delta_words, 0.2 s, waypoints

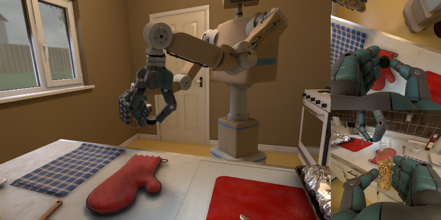R -153 202 877, 7 29 -95, -99 -8 -10, 37, tips 0 -33 180, 43 30 184, 14 30 184, -14 30 184, -43 30 184. L -52 165 660, -13 96 24, 99 14 -5, 27, tips 0 25 178, 43 -28 183, 14 -28 183, -14 -28 183, -43 -28 183. Camera 1259, -1 22 98, 100 5 0

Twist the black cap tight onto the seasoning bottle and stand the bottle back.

R right 0 close 15t500526491i500490497m500490497r500490497l500490497 L left 22 up 32 away 31 tipaway 4 cw 5 tipleft 3 close 15t500483494i500509498m500509498r500509498l500507498
